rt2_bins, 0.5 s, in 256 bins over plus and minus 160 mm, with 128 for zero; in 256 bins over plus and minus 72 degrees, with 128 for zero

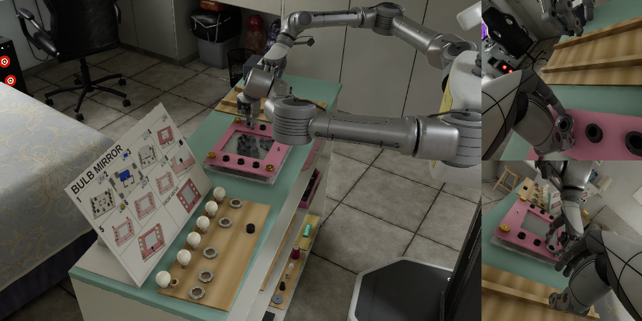R 696 -251 947, 6 16 -98, 30 94 17, 36, tips 14 25 134, 26 77 136, 6 76 135, -11 44 71. L 724 -91 877, 0 0 -100, -65 76 0, 21, tips 14 -23 134, 16 -73 136, 7 -48 73, -11 -45 65. Base. Camera 243 1255 1740, 29 -76 -59, -93 -36 -1

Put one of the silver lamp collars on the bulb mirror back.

0 128 128 128 128 128 128 165 128 128 128 128 128 128 128 128 128 128 128 128 128 128 129 128 128 127 194 128 133 128 128 123 128 128 128 128 128 128 128 128 128 128
